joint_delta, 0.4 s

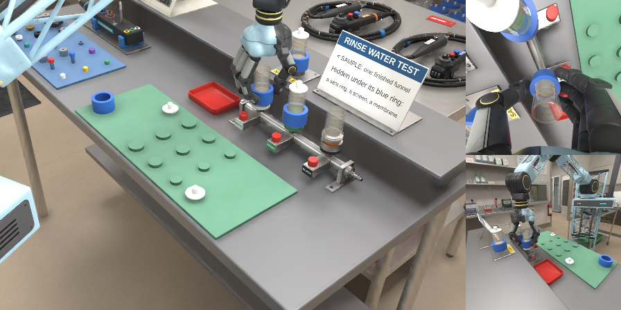R joints 31 58 29 75 -30 55 -128, 850 -198 960, 0 0 -100, -68 74 0, 51, tips 0 -35 175, 30 29 177, 0 39 178, -30 29 177. Torso joints 596. Camera -231 -595 1626, 73 32 -60, 42 -91 4

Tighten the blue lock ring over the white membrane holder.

R452480412505588477842485t500513497i500498500m500486498r500498500
